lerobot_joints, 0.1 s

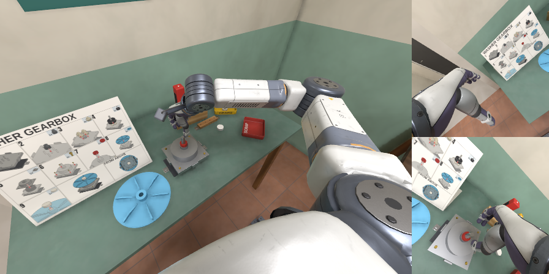R joints 79 50 -78 123 54 -79 62, 516 -145 189, 0 0 -100, 98 18 0, 44, tips 15 17 124, 24 76 125, 7 77 125, -10 41 66, -21 39 59. L joints -50 76 100 122 96 -101 18, 330 464 387, 0 0 -100, -100 0 0, 96, tips 15 12 123, 21 -106 124, 4 -106 125, -13 -107 122, -28 -104 102. Torso joints 685. Base. Head -28 48. Camera 120 -37 594, 59 -31 -74, -47 -88 0
{"right_j1.pos": 79.4, "right_j2.pos": 50.3, "right_j3.pos": -77.7, "right_j4.pos": 123.1, "right_j5.pos": 54.2, "right_j6.pos": -79.3, "right_j7.pos": 62.3, "right_grip.pos": 46, "right_thumb_x.pos": 15.2, "right_thumb_y.pos": 17.2, "right_thumb_z.pos": 124.0, "right_index_x.pos": 23.5, "right_index_y.pos": 76.3, "right_index_z.pos": 125.3, "right_middle_x.pos": 6.5, "right_middle_y.pos": 76.8, "right_middle_z.pos": 124.9, "right_ring_x.pos": -9.7, "right_ring_y.pos": 40.5, "right_ring_z.pos": 65.8, "right_little_x.pos": -21.3, "right_little_y.pos": 38.7, "right_little_z.pos": 59.2, "left_j1.pos": -50.2, "left_j2.pos": 76.4, "left_j3.pos": 100.0, "left_j4.pos": 121.6, "left_j5.pos": 96.2, "left_j6.pos": -101.1, "left_j7.pos": 18.5, "left_grip.pos": 100, "left_thumb_x.pos": 15.0, "left_thumb_y.pos": 12.0, "left_thumb_z.pos": 123.1, "left_index_x.pos": 21.1, "left_index_y.pos": -105.7, "left_index_z.pos": 124.2, "left_middle_x.pos": 4.0, "left_middle_y.pos": -106.2, "left_middle_z.pos": 125.3, "left_ring_x.pos": -12.6, "left_ring_y.pos": -106.9, "left_ring_z.pos": 121.5, "left_little_x.pos": -28.2, "left_little_y.pos": -104.4, "left_little_z.pos": 102.2, "t1.pos": 684.7, "forward.pos": 0.0, "left.pos": 0.0, "turn_left.pos": 0.0, "pan.pos": -28.0, "tilt.pos": 48.1}

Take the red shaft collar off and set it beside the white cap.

{"right_j1.pos": 77.4, "right_j2.pos": 50.4, "right_j3.pos": -78.7, "right_j4.pos": 123.0, "right_j5.pos": 51.7, "right_j6.pos": -77.8, "right_j7.pos": 62.8, "right_grip.pos": 46, "right_thumb_x.pos": 15.4, "right_thumb_y.pos": 16.8, "right_thumb_z.pos": 124.1, "right_index_x.pos": 23.5, "right_index_y.pos": 76.3, "right_index_z.pos": 125.3, "right_middle_x.pos": 6.6, "right_middle_y.pos": 76.9, "right_middle_z.pos": 125.0, "right_ring_x.pos": -9.7, "right_ring_y.pos": 40.4, "right_ring_z.pos": 65.6, "right_little_x.pos": -21.1, "right_little_y.pos": 38.8, "right_little_z.pos": 59.2, "left_j1.pos": -50.3, "left_j2.pos": 76.4, "left_j3.pos": 100.0, "left_j4.pos": 121.6, "left_j5.pos": 96.2, "left_j6.pos": -101.1, "left_j7.pos": 18.5, "left_grip.pos": 100, "left_thumb_x.pos": 15.0, "left_thumb_y.pos": 12.0, "left_thumb_z.pos": 123.1, "left_index_x.pos": 21.1, "left_index_y.pos": -105.7, "left_index_z.pos": 124.2, "left_middle_x.pos": 4.0, "left_middle_y.pos": -106.2, "left_middle_z.pos": 125.3, "left_ring_x.pos": -12.6, "left_ring_y.pos": -106.9, "left_ring_z.pos": 121.5, "left_little_x.pos": -28.2, "left_little_y.pos": -104.4, "left_little_z.pos": 102.2, "t1.pos": 684.6, "forward.pos": 0.0, "left.pos": 0.1, "turn_left.pos": 0.0, "pan.pos": -27.9, "tilt.pos": 48.1}
